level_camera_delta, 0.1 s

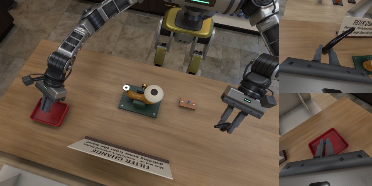R -369 622 215, -46 69 -56, -78 0 63, 8. L 277 521 120, -36 68 -64, -87 0 49, 22. Camera 679, 1 91 41, 100 -1 0

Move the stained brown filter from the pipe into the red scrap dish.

R501514500500500500498 L500500500500500500479
